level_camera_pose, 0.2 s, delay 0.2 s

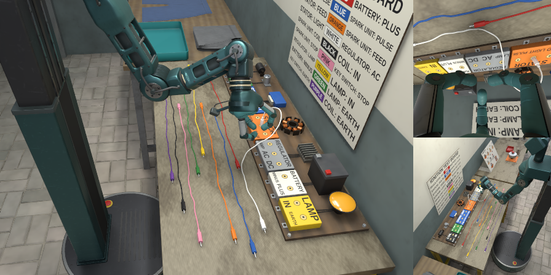R 171 612 754, 45 89 -1, 48 -23 85, 23, tips 0 -20 136, 17 10 136, -18 10 137. Base. Camera 755, 2 65 76, 100 -3 0
R543653438545589499548477585023t500500500i500500500m500500500 B500500500

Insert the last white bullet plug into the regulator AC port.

R542654425529595486536503593023t500499500
